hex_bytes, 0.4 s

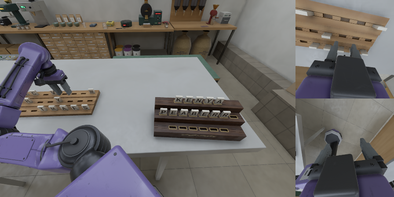R 636 170 -180, 0 100 0, 58 0 -82, 94. L -453 406 440, 1 100 0, 100 -1 3, 42. Base. Head 45 46. Camera 1556, 0 72 70, 100 0 0

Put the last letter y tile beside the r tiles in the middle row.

7FE7FC7FE80080080000082F5A188A7FA8147E68E7800800800800800
